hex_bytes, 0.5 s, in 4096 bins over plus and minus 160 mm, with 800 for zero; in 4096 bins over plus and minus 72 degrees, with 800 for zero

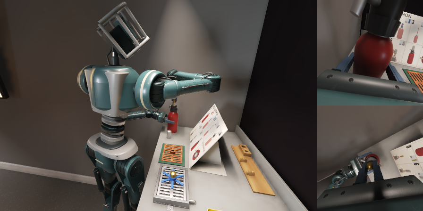R 131 301 1072, 16 93 34, 91 0 -41, 17. L 137 474 1073, 97 18 -18, -18 0 -98, 83. Base. Camera 573, 1 31 95, 100 -4 0

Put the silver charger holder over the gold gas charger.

8007FE806800800800B1280080080080080080056A800800800
